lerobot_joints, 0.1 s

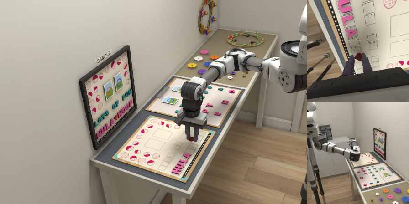R joints 44 77 -94 129 -103 96 -5, 580 137 45, 0 -1 -100, 100 1 0, 22. Torso joints 655. Base. Camera 135 1134 929, 44 -72 -54, -87 -48 -7
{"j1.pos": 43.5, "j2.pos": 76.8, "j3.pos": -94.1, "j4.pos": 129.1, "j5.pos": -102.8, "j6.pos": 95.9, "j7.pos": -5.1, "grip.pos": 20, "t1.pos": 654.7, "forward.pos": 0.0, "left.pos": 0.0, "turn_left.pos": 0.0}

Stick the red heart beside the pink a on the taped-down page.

{"j1.pos": 38.3, "j2.pos": 76.2, "j3.pos": -93.9, "j4.pos": 127.4, "j5.pos": -103.3, "j6.pos": 95.8, "j7.pos": -1.6, "grip.pos": 15, "t1.pos": 654.0, "forward.pos": -0.2, "left.pos": 0.2, "turn_left.pos": 0.0}
